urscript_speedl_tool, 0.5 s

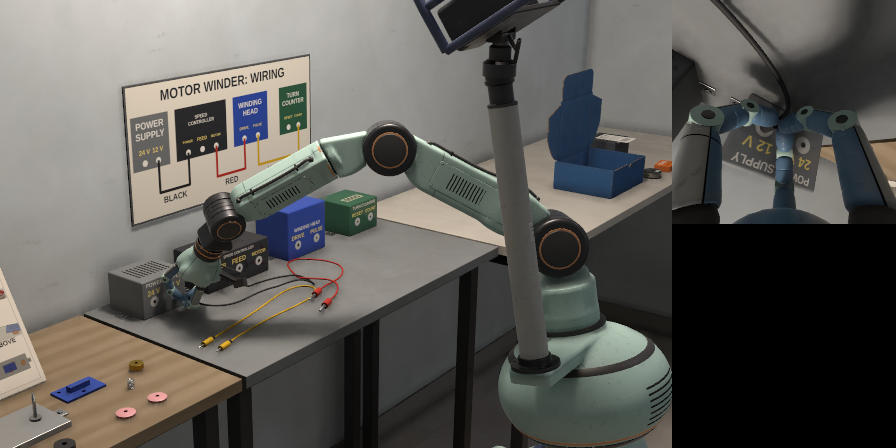R -325 787 1913, -42 84 34, -60 3 -80, 2, tips 0 -15 133, 1 2 132, -9 6 132. Base. Camera 1616, 0 31 95, 100 0 0

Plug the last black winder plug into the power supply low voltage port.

speedl(in_tool([0.003, -0.011, 0.002, 0.00, 0.00, 0.00]), a=5)
rq_move(255)
set_thumb([0.000, 0.000, 0.000])
set_index([0.000, 0.000, 0.000])
set_middle([0.000, 0.000, 0.000])
set_base([0.000, 0.000, 0.000])
